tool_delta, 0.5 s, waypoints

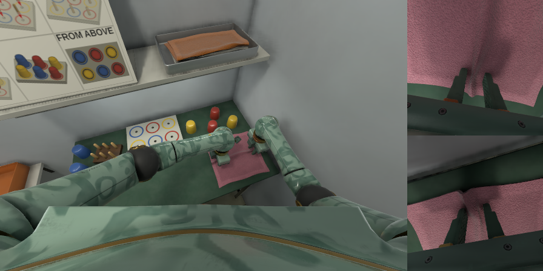R 249 676 337, 0 100 0, 31 0 -95, 28. L 73 676 279, 1 100 1, 28 1 -96, 28. Base. Head 0 58. Camera 691, 0 85 53, 100 0 0

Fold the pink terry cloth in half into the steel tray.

R501501503499501500492 L499500503500500500493 B500500500
